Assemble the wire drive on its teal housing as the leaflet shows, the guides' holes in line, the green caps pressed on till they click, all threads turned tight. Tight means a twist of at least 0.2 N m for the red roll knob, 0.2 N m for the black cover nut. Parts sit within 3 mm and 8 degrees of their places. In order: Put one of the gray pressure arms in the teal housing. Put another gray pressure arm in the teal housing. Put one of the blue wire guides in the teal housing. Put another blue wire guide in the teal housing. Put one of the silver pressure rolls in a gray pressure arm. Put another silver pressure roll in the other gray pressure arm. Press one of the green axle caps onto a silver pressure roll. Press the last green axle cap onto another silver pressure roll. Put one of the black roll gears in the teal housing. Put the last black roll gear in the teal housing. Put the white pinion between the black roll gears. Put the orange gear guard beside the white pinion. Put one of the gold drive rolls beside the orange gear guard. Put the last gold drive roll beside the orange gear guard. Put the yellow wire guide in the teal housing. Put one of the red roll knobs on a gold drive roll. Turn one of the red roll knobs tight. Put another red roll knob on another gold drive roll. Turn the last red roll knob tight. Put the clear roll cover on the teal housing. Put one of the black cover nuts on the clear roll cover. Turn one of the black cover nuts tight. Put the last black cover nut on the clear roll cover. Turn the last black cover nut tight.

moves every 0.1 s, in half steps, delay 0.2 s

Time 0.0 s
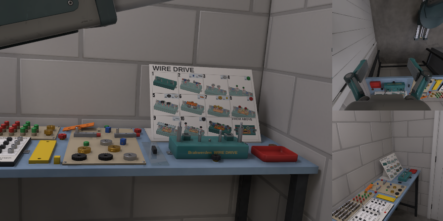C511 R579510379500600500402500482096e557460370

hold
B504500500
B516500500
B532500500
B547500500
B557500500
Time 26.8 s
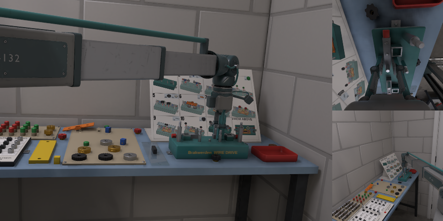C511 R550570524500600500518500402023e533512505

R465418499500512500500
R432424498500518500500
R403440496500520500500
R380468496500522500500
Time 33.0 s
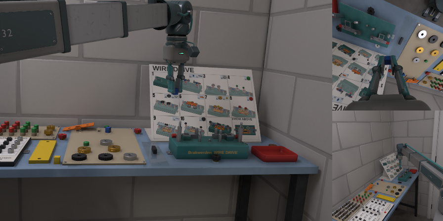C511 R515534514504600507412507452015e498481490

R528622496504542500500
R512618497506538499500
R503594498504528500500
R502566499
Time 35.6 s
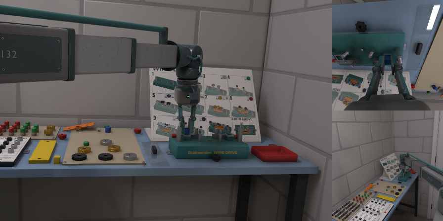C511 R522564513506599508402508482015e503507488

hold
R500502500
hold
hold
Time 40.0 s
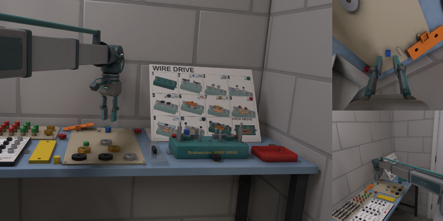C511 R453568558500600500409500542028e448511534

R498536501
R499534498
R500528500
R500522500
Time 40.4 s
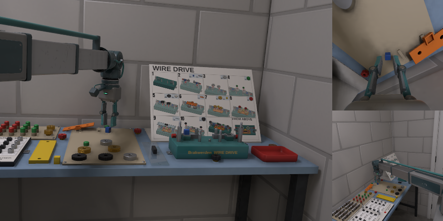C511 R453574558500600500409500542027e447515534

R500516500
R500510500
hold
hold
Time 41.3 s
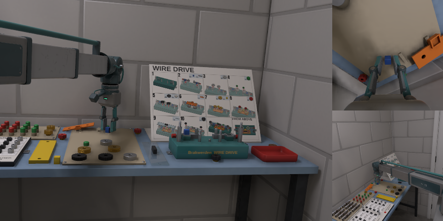C511 R453578558500600500409500541027e447520534

hold
hold
R500500500500502500494
hold
hold
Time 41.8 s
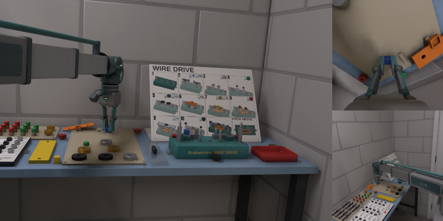C511 R453578558500600500409500541015e447520534

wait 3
R500482500500498500500
R502460499500496500500
R508428498502492499500
R518404494502488499500
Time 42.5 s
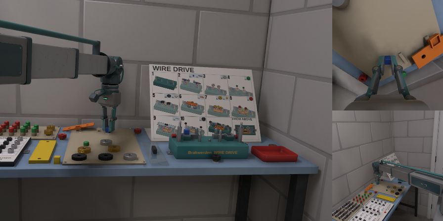C511 R453578558500600500409500542015e447519534

R538390485502484496500
R559392478502482496500
R587414466501482497500
R607440461502482499500
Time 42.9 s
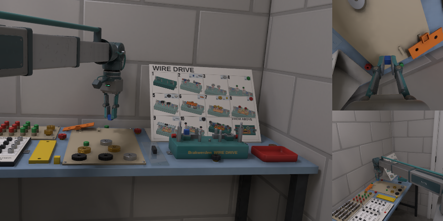C511 R456563557500600501407500536015e449506532

R623468457502482499500
R628486454503482498500
R630496453502482496500
R630500453502482496500
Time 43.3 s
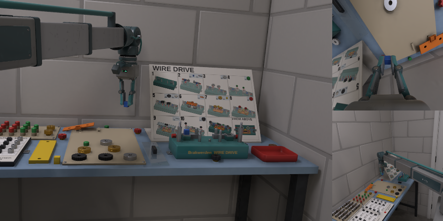C511 R475551550501600503403500524015e468495524

R630502453502482496500
R630502453502482496500
R630502453502480496500
R630500453502480496500
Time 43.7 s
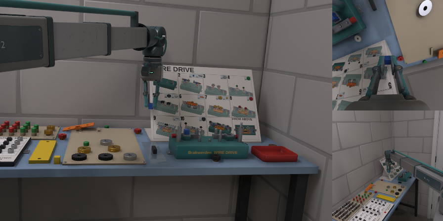C511 R494551543502600504401502515015e482495518

R631500452501482497500
R631502452501482497500
R630502453500482496500
R630502453501482495500
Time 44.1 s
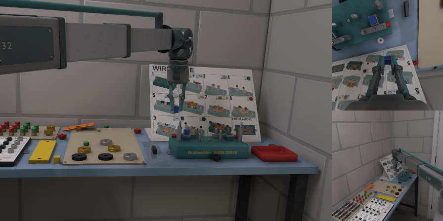C511 R517551535503600506400503504015e502496510

R630506453501482495500
R628514454502482496500
R615530459502482496500
R596542465502484496500
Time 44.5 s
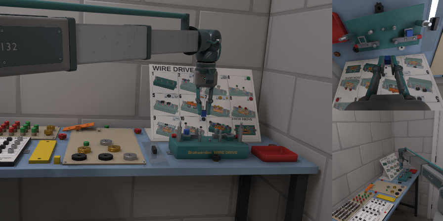C511 R542551526505600507401506492015e526497501

R563548477501490497500
R534544487
R511532496
R502518499
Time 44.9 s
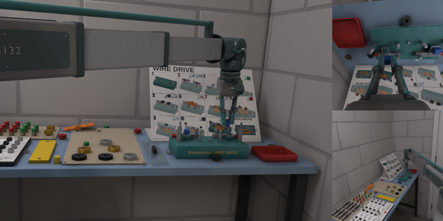C511 R556557520506599509402507484015e536501497

hold
hold
R500500500
hold
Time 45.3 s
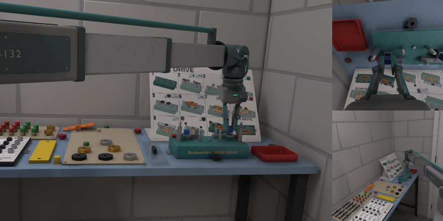C511 R558561520506599509402507483015e537505496

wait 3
R500502500
R500506500
R500508500500498500500
R500510500
R500510500
R499508498
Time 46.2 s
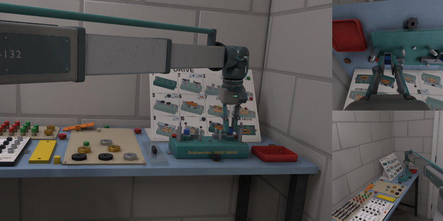C511 R558562520506599509402507483015e537506496

hold
R498502497
R498502497498500501500
R499504498493500504500
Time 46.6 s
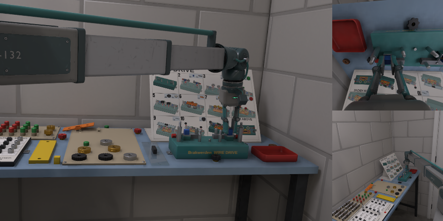C511 R558563520506599509402507482015e537507496

R500506500488500507500
R503508501485500511500
R503508501485500511500
hold
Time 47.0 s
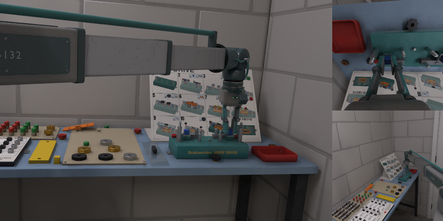C511 R558564520503600504402503482015e539507499

hold
R500500500
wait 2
R500500500500502500510
R500500500500500500507
hold
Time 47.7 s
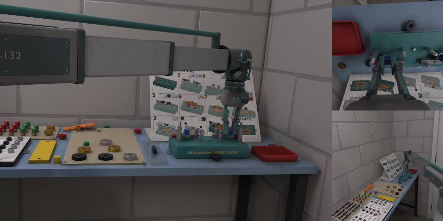C511 R558565520500600500402500482015e541508501

hold
hold
hold
R500500500
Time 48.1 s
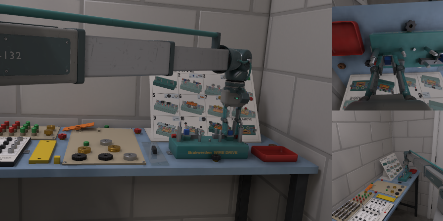C511 R558565520500600500402500482022e541508501

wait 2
R500482500
R500462500500502500528
R496428498
R487406494
R466394485
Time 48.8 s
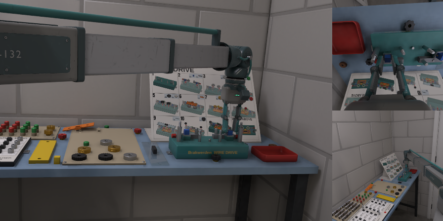C511 R558561520500600500402500482023e541506501

R442400476
R412434463500504500500
R392472456500510500500
R381512451500522500500
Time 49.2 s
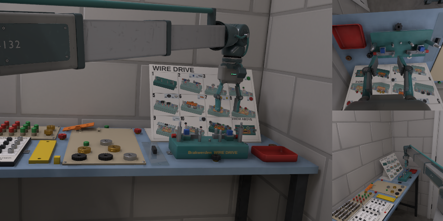C511 R550543516500600500401500483051e533488498

R380532449500530500500
R380542449500536500500
R380546452498536501500
R380546452498538501500
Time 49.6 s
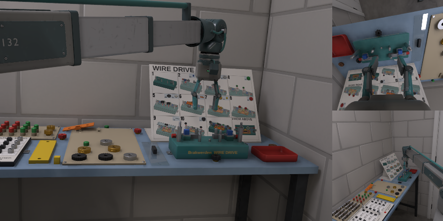C511 R532545509500600500400500496051e519490491

R380546452500538500500
R381544451500538500500
R380546449500536500500
R383546450501536502500
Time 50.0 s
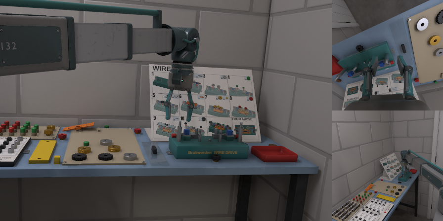C511 R509554500500600500402500521051e494499479

R384548452501536502500
R393550455500534500500
R406552462498530501500
R434548474500522500500
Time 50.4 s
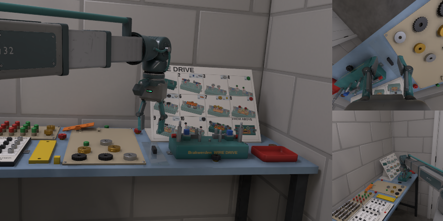C511 R489562491500600500409500541051e476506470

R460540484
R484528493
R495516499
hold
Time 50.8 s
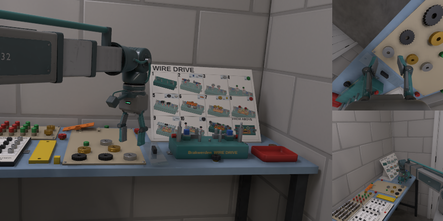C511 R480569488501600500413500550051e468511466

hold
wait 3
R500512500
R500526500
R500534500
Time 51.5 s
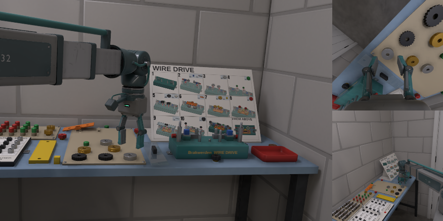C511 R480570488500600500413500550051e467513466

R500534500
R500530500
R500526500
R500520500
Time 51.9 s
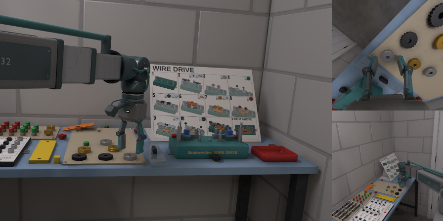C511 R480575488500600500413500550051e467517466

R500514500
hold
R500504500
hold
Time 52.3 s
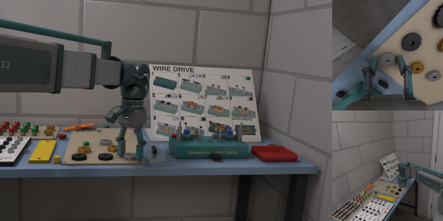C511 R480579488500600500413500550051e467520466

R500500500498500501483
hold
hold
hold
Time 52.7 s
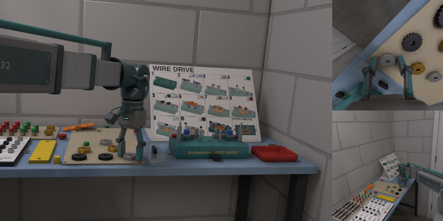C511 R480579488500600500413500550050e467520466

hold
hold
R498500501500500500494
hold
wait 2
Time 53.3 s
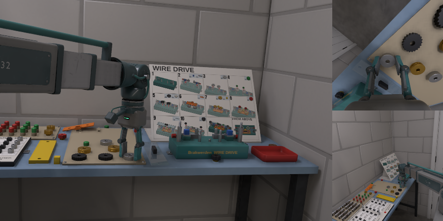C511 R480579488500600500413500550038e468520466

hold
R502484499
R503462501
R510432506
R520410514
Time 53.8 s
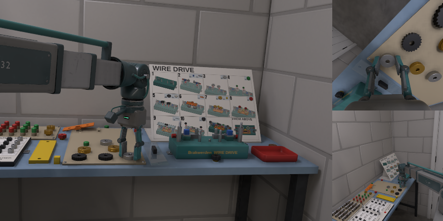C511 R480577488500600500413500550038e468518466

R540400525
R561402538
R581418552
R595436560
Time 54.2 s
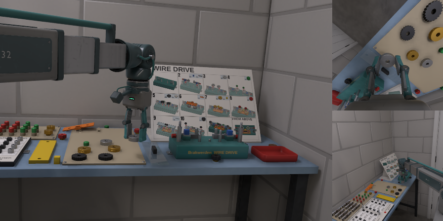C511 R485561491500600500413500549038e473505470

R604452567
R609462569
R610468570
R610474570
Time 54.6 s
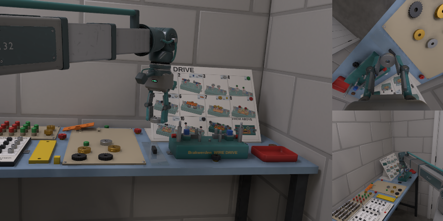C511 R500552501500600499413500550038e484498478

R610484570502500499500
R609498569
R591526558
R570550545
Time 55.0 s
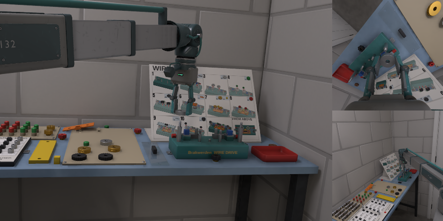C511 R521549514500600500413500549038e507494494

R540558525
R519552512
R506532503
R500516500
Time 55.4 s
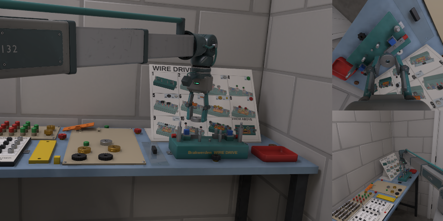C511 R530556520500600500413500549038e515499500

R500506500
hold
hold
hold
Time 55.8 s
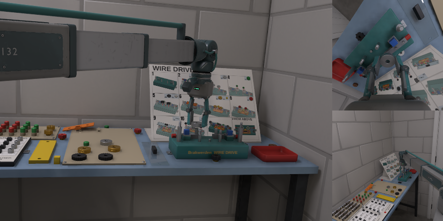C511 R531559520500600500413500549038e516503500

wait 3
R500502500
R499506498
R499510498
R500512500
R500512500
R500512500
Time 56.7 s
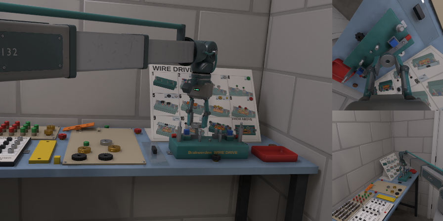C511 R531561520500600500413500550038e516505500

R500512500
R500512500
R500512500
R500512500
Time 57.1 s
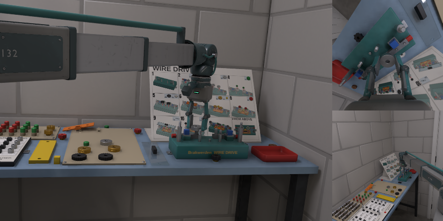C511 R531563520500600500413500550038e516506500

R500512500
R500514500
hold
R500506500
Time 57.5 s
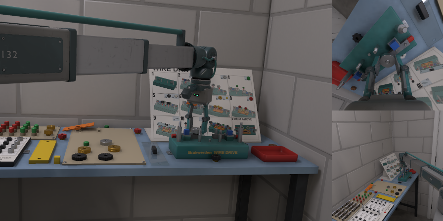C511 R531565520500600500413500550038e516508500

hold
hold
R500502500500500500510
R500502500500500500507
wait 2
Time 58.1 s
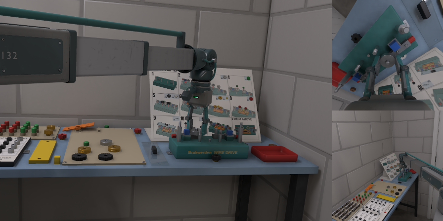C511 R531566520500600500413500550038e516509500

hold
hold
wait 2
R500480500
R496460500500500500505
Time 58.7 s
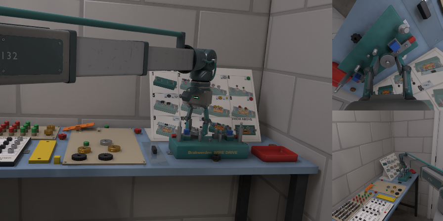C511 R531566520500600500413500550045e516509500

R478434499500502500500
R453424499500506500500
R419438500500508500500
R389464500500508500500
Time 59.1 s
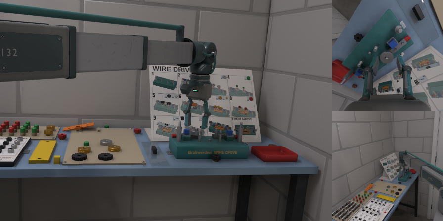C511 R528557520500600500414500551050e513501500

R371494501500508500500
R364514500500508500500
R364526500500508500500
R366530499498508501500
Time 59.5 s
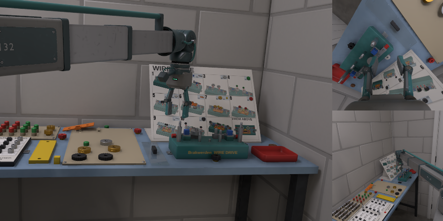C511 R511553520500600500416500554050e500498499

R366528499498508501500
R367528501501508502500
R367532501501508502500
R368534500501510502500
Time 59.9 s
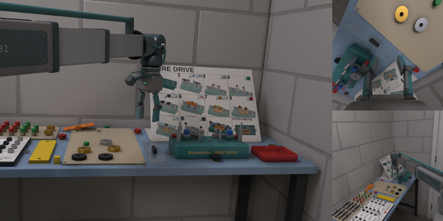C511 R487558520500600499419501558050e479502498

R377538499500508500500
R392540500500508500500
R424540500
R454538501
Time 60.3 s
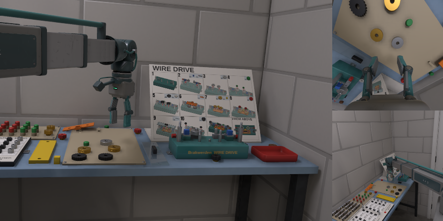C511 R465564520500600500422500562050e459506497

R479526500
hold
hold
R500502500
